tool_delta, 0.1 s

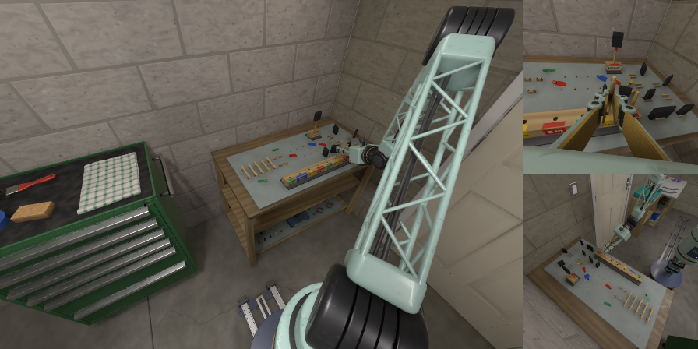R 472 718 950, -20 50 84, 97 0 24, 9. Base. Camera 860, 0 70 72, 100 0 0

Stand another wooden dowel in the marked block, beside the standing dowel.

R494499504500500500491 B500500500
